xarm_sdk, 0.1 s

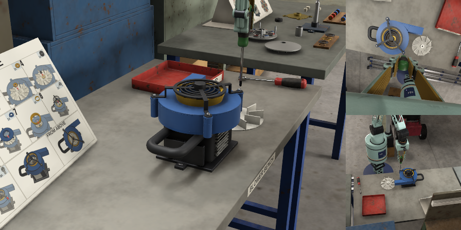R 618 -79 325, 0 0 -100, -42 -91 0, 30. Base. Camera 817 1106 603, -3 -92 -40, -100 3 0
arm.set_servo_cartesian([618.3, -79.0, 325.1, -179.8, 0.1, -24.9])
arm.set_gripper_position(146)
base.move(0.0, 0.0, 0.0)

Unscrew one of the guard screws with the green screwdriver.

arm.set_servo_cartesian([618.6, -78.6, 324.7, -180.1, 0.0, -45.9])
arm.set_gripper_position(1)
base.move(-0.1, 0.1, 0.0)
